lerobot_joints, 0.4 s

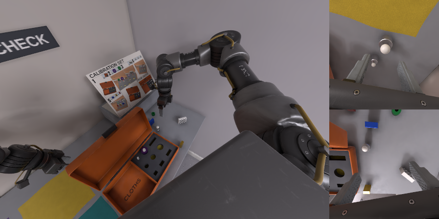R joints 101 35 -115 101 -71 6 114, 528 -275 190, 0 0 -100, 65 -76 0, 97. L joints 89 49 -111 107 -54 -5 -99, 503 286 117, 11 -24 -97, 90 44 0, 56. Torso joints 861. Base. Head -30 48. Camera 118 -40 706, 58 -33 -74, -50 -87 0
{"right_j1.pos": 101.4, "right_j2.pos": 34.8, "right_j3.pos": -114.6, "right_j4.pos": 100.7, "right_j5.pos": -70.7, "right_j6.pos": 5.8, "right_j7.pos": 114.1, "right_grip.pos": 89, "left_j1.pos": 88.8, "left_j2.pos": 48.9, "left_j3.pos": -111.4, "left_j4.pos": 106.8, "left_j5.pos": -53.7, "left_j6.pos": -4.8, "left_j7.pos": -98.6, "left_grip.pos": 51, "t1.pos": 861.4, "forward.pos": 0.0, "left.pos": 0.0, "turn_left.pos": 0.0, "pan.pos": -29.9, "tilt.pos": 47.9}

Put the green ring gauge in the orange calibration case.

{"right_j1.pos": 97.2, "right_j2.pos": 27.1, "right_j3.pos": -115.5, "right_j4.pos": 81.1, "right_j5.pos": -69.1, "right_j6.pos": 9.7, "right_j7.pos": 106.6, "right_grip.pos": 70, "left_j1.pos": 88.8, "left_j2.pos": 49.0, "left_j3.pos": -111.4, "left_j4.pos": 106.8, "left_j5.pos": -53.8, "left_j6.pos": -4.8, "left_j7.pos": -98.6, "left_grip.pos": 51, "t1.pos": 861.3, "forward.pos": -0.1, "left.pos": 0.0, "turn_left.pos": 0.0, "pan.pos": -29.9, "tilt.pos": 48.0}
